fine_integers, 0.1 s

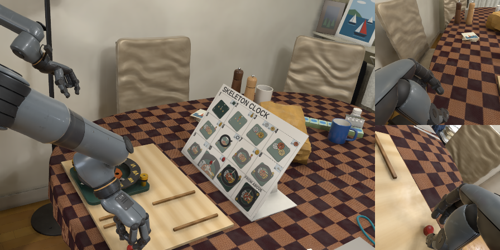R 379 -478 49, 0 0 -100, 44 -90 0, 27, tips 16 25 124, 25 69 125, 6 69 125, -13 40 66. L 496 167 175, 18 -51 -84, -87 -48 10, 13, tips 16 -26 123, 25 -67 125, 6 -43 74, -13 -40 67. Base. Camera -12 -1092 736, 59 68 -44, 79 -61 11
37936,-47759,4859,30589,7109,-29,2733,1642,2502,12355,2549,6874,12487,560,6895,12453,-1311,4026,6641,49578,16726,17514,23545,-13422,6031,1293,1630,-2565,12344,2531,-6688,12503,560,-4328,7440,-1311,-4029,6668,0,0,0

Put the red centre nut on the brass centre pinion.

37945,-47764,4646,30588,7106,-29,2703,1639,2496,12356,2526,6898,12490,560,6840,12461,-1313,4026,6652,49562,16743,17499,23545,-13421,6031,1354,1637,-2551,12347,2475,-6697,12500,560,-4329,7450,-1313,-4029,6678,-7,0,4
